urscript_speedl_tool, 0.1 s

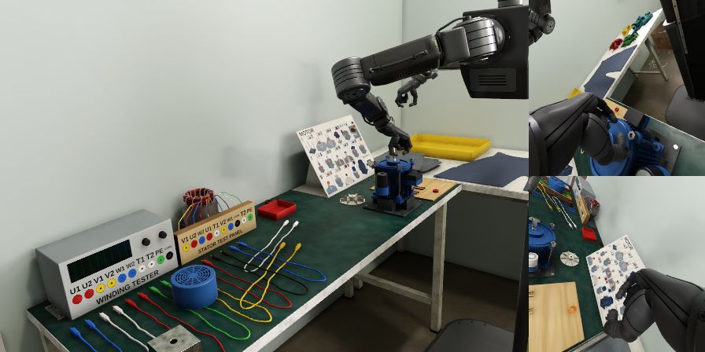R 571 305 1805, 0 100 0, -100 0 5, 10, tips 14 23 90, 15 56 92, 5 36 62, -9 34 56, -18 32 50. L 441 413 1455, 0 100 2, -93 1 -38, 10, tips 14 -23 90, 14 -55 92, 6 -37 62, -9 -34 54, -18 -33 47. Base. Camera 627, -2 29 96, 100 8 0

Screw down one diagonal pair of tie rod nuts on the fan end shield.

speedl(in_tool([0.000, 0.000, 0.000, 0.00, 0.00, 0.00]), a=5) # right
rq_move(222) # right
set_thumb([0.000, 0.000, 0.000]) # right
set_index([0.000, 0.000, 0.000]) # right
set_middle([0.000, 0.000, 0.000]) # right
set_ring([0.000, 0.000, 0.000]) # right
set_little([0.000, 0.000, 0.000]) # right
speedl(in_tool([0.005, 0.002, -0.009, 0.00, 0.00, 0.00]), a=5) # left
rq_move(222) # left
set_thumb([0.000, 0.000, 0.000]) # left
set_index([0.000, 0.000, 0.000]) # left
set_middle([0.000, 0.000, 0.000]) # left
set_ring([0.000, 0.006, 0.013]) # left
set_little([0.000, 0.000, 0.000]) # left
set_base([0.000, 0.000, 0.00])
